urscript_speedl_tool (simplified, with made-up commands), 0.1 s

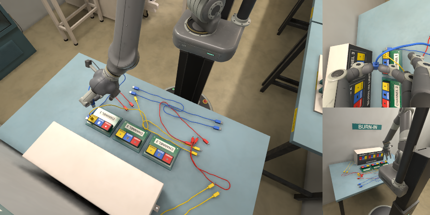R -281 627 378, -60 78 -15, 42 48 77, 9, tips 0 -19 157, 30 94 176, 0 14 160, -30 95 176. Base. Camera 839, 1 87 49, 100 -1 0

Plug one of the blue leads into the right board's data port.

speedl(in_tool([-0.098, 0.018, -0.030, -0.32, 0.81, -0.79]), a=5)
rq_move(255)
set_thumb([0.000, 0.000, 0.000])
set_index([0.000, 0.000, 0.000])
set_middle([0.000, 0.000, 0.000])
set_ring([0.000, 0.000, 0.000])
set_base([0.000, 0.000, 0.00])
